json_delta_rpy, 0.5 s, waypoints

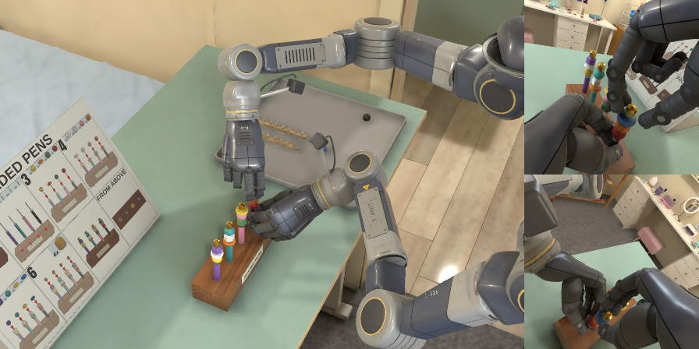R 523 -127 157, 0 0 -100, -19 98 0, 16, tips 15 31 125, 24 62 126, 6 62 125, -10 40 66, -21 39 59. L 523 -126 86, 74 -35 -58, -43 -90 0, 5, tips 15 -37 124, 20 -56 125, 4 -58 125, -12 -52 122, -27 -53 109. Base. Camera 393 808 1111, 9 -71 -70, -99 -12 0

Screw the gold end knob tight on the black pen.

{"right": {"position": {"x": -1.2, "y": 0.7, "z": 0.4}, "rotation": {"roll": -0.5, "pitch": -0.4, "yaw": -7.0}, "grip": 0.05, "thumb": {"thumb_x": 0.0, "thumb_y": 6.1, "thumb_z": 0.0}, "index": {"index_x": 0.0, "index_y": -6.9, "index_z": 0.1}, "middle": {"middle_x": 0.0, "middle_y": -4.0, "middle_z": 1.0}, "ring": {"ring_x": -0.1, "ring_y": -0.1, "ring_z": -0.1}, "little": {"little_x": 0.3, "little_y": 0.0, "little_z": 0.0}}, "left": {"position": {"x": -0.3, "y": -0.3, "z": 0.0}, "rotation": {"roll": -0.1, "pitch": -0.1, "yaw": 0.0}, "grip": 0.00, "thumb": {"thumb_x": 1.0, "thumb_y": -17.0, "thumb_z": -6.0}, "index": {"index_x": -0.1, "index_y": 9.1, "index_z": -3.1}, "middle": {"middle_x": 0.7, "middle_y": 7.5, "middle_z": -3.0}, "ring": {"ring_x": 0.0, "ring_y": 0.1, "ring_z": 0.0}, "little": {"little_x": -1.8, "little_y": -0.4, "little_z": -0.3}}, "base": {"forward": -0.1, "left": -0.1, "turn_left": 0.0}}
